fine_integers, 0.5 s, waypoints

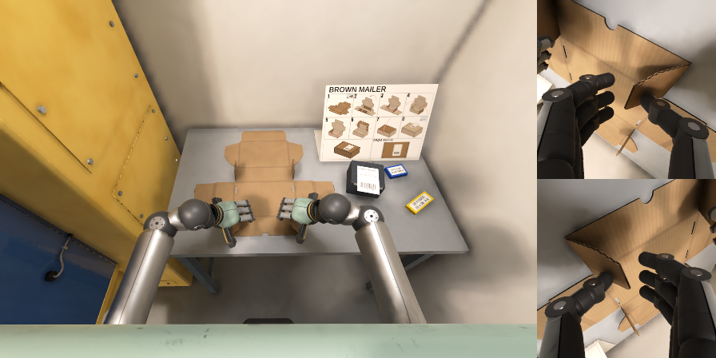R 500 -72 917, 37 40 -84, 15 87 48, 30, tips 0 -25 145, 23 22 146, 0 22 146, -23 22 146. L 491 88 920, 40 -40 -83, -17 85 -49, 30, tips 0 25 145, 23 -22 146, 0 -22 146, -23 -22 146. Base. Head 0 54. Camera 126 0 1643, 58 0 -81, 0 -100 0
50042,-7232,91696,3360,27106,6559,3005,0,-2525,14521,2303,2249,14632,0,2250,14632,-2303,2250,14632,49119,8819,91973,-3819,26800,-6626,2957,0,2535,14484,2303,-2216,14632,0,-2192,14627,-2303,-2203,14620,0,0,0,-16,9491

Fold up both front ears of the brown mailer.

49977,-5427,88871,3366,26978,7991,2779,0,-2308,14425,2303,2278,14640,0,2278,14640,-2303,2278,14640,49107,7048,89139,-3839,26727,-8057,2792,0,2394,14473,2303,-2228,14629,0,-2235,14618,-2303,-2223,14623,-1,1,1,-37,9496
